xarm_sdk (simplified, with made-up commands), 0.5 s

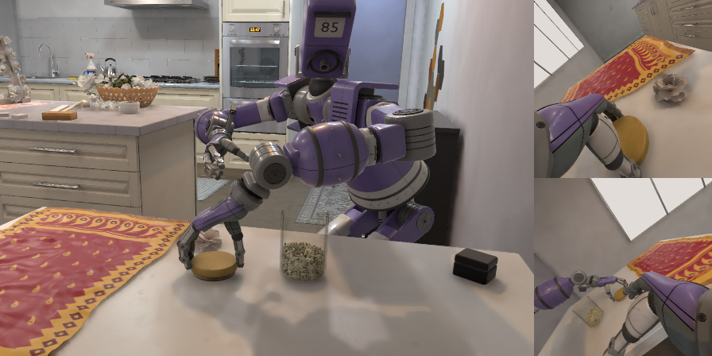R 438 113 145, -34 87 -36, 93 36 0, 96, tips 15 -10 124, 21 103 125, 4 104 125, -13 104 121. L 591 380 25, 1 0 -100, -88 48 0, 83, tips 15 2 125, 21 -95 126, 4 -96 125, -12 -91 121. Camera 858 1168 405, -42 -87 -25, -90 43 2
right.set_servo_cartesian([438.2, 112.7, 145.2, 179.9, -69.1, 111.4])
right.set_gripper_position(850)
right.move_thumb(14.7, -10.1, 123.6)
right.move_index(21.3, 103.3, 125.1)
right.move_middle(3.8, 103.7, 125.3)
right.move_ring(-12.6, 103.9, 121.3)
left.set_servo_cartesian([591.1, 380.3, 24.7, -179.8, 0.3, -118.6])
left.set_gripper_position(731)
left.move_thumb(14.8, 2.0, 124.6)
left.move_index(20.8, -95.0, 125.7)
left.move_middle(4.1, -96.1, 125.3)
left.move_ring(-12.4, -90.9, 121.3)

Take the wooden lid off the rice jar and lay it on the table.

right.set_servo_cartesian([438.5, 113.0, 145.0, 179.9, -69.1, 111.4])
right.move_thumb(14.8, -10.1, 123.1)
right.move_index(21.2, 103.4, 125.3)
right.move_middle(3.8, 103.8, 125.2)
right.move_ring(-12.6, 104.1, 121.2)
left.set_servo_cartesian([590.9, 380.5, 23.1, -180.1, 0.3, -118.6])
left.set_gripper_position(828)
left.move_thumb(14.9, 9.0, 124.2)
left.move_index(21.0, -101.4, 125.5)
left.move_middle(3.9, -103.2, 125.2)
left.move_ring(-12.8, -99.7, 121.3)
